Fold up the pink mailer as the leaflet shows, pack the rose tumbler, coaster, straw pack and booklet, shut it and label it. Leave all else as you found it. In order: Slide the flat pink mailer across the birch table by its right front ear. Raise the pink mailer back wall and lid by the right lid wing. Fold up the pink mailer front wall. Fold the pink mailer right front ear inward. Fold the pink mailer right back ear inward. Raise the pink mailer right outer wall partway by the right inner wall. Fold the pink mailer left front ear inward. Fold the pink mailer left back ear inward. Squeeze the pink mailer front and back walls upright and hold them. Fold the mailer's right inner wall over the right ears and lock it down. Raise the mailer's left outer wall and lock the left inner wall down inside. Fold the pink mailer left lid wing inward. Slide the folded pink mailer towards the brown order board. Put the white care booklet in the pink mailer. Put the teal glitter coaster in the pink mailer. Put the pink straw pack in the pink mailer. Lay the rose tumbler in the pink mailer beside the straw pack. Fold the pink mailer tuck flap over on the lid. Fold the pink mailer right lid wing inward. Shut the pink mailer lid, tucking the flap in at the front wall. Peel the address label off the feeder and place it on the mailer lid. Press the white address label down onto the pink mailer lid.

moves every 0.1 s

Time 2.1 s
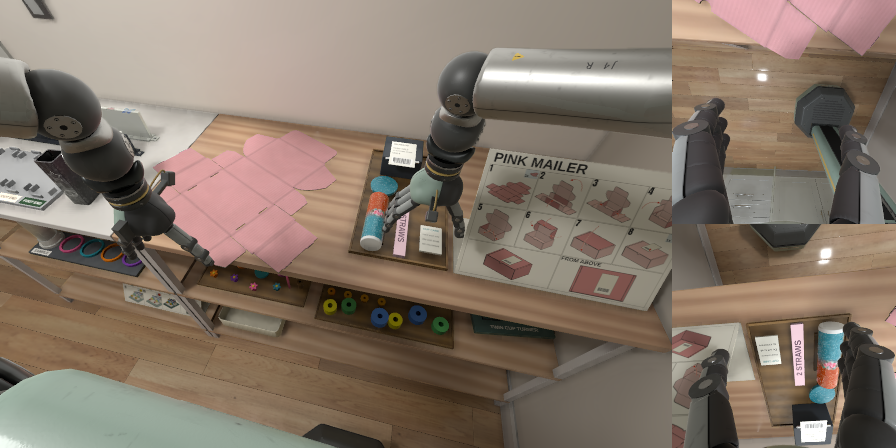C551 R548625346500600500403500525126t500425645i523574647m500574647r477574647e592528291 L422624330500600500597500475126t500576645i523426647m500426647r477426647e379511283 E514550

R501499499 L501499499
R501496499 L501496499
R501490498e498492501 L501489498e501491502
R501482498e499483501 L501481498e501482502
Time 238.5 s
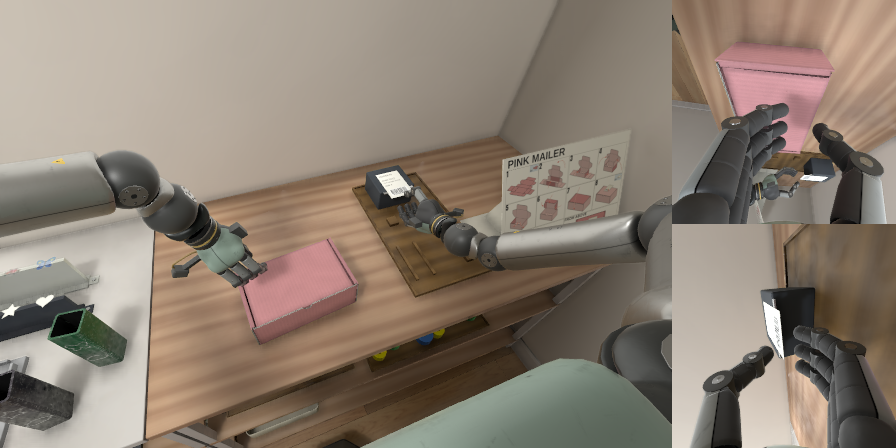C549 R556657404470534589511594468023t500479645i523520647m500520647r477520647e616576305 L457639335531594514458500591029t500543645i523496646m500497647r477497647e385544274 E480548

Lt500495500
Lt500495500
Lt500495500
Lt500495500
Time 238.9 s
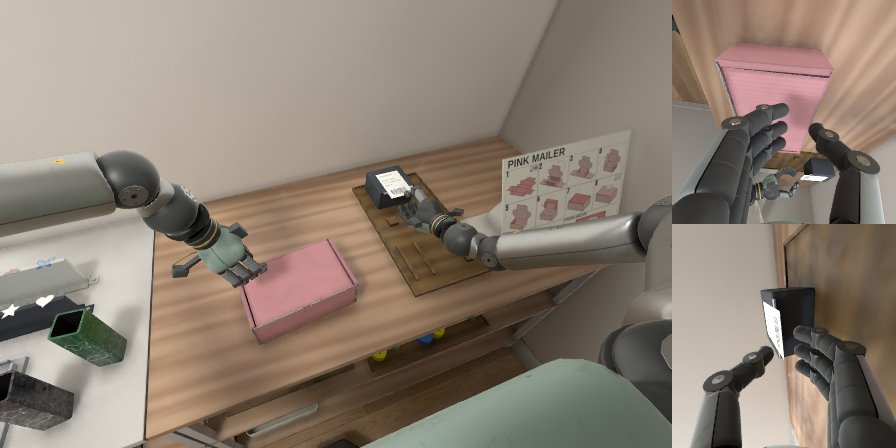C549 R556657404470534589511594468023t500479645i523520647m500520647r477520647e616576305 L457639335531594514458500591024t500538645i523496646m500497647r477497647e385544274 E480548

Lt500495500
Lt500495500
Lt500495500
Lt500495500
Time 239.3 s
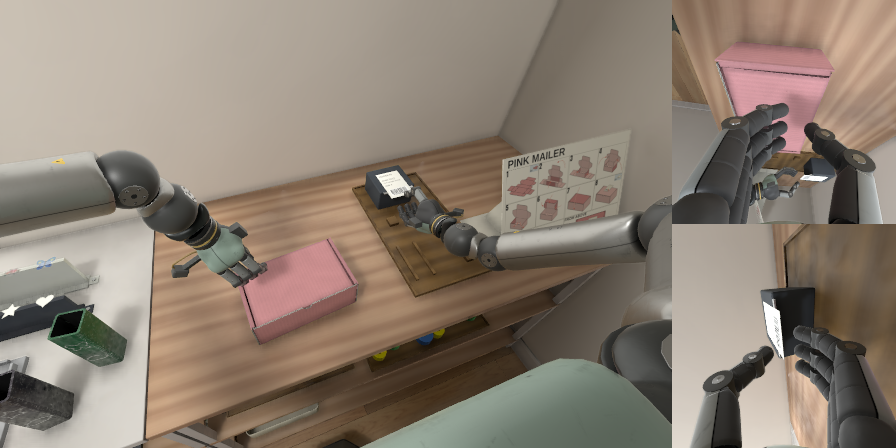C549 R556657404470534589511594468023t500479645i523520647m500520647r477520647e616576305 L457639335531594514458500591019t500533645i523496646m500497647r477497647e385544274 E480548

Lt500495500
Lt500495500
Lt500495500
Lt500494500
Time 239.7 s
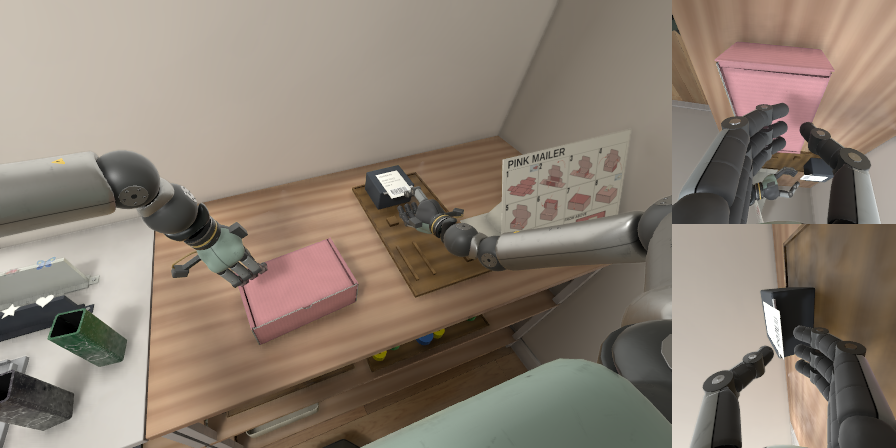C549 R556657404470534589511594468023t500479645i523520647m500520647r477520647e616576305 L457639335531594514458500591013t500527645i523496646m500497647r477497647e385544274 E480548

Lt500494500
Lt500494500
Lt500494500
Lt500494500
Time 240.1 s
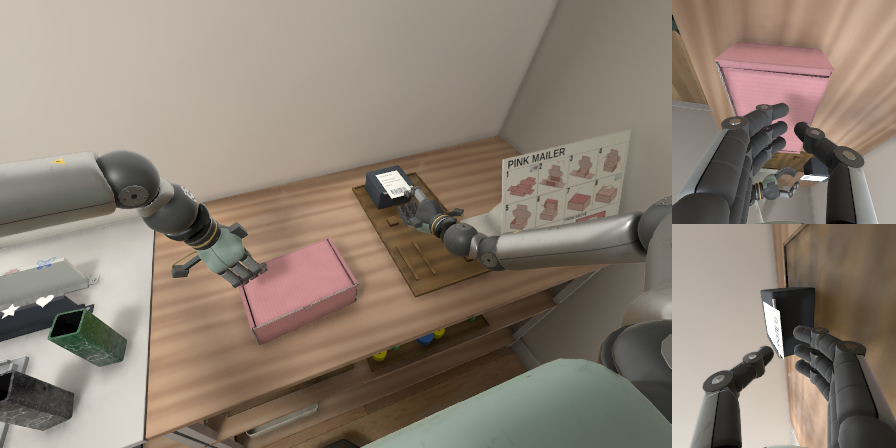C549 R556657404470534589511594468023t500479645i523520647m500520647r477520647e616576305 L457639335531594514458500591006t500521645i523496646m500497647r477497647e385544274 E480548

Lt500494500
R499500502 Lt500494500
R497503513 Lt500494500
R494505522500499500500 Lt500494500
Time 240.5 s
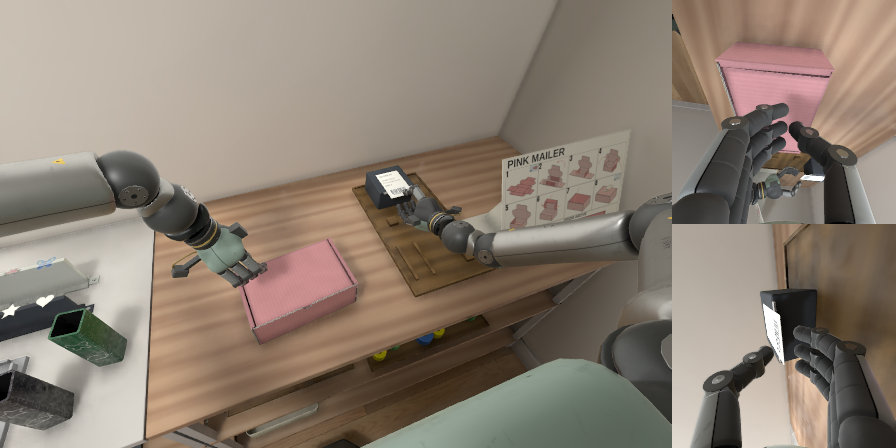C549 R555659408469534589511594468023t500479645i523520647m500520647r477520647e614577307 L457639335531594514458500591000t500514645i523496646m500497647r477497647e385544274 E480548

R493504522 Lt500494500
R494501516 Lt500494500
R496498507 Lt500494500
Lt500490495i500505498m500505497r500504498
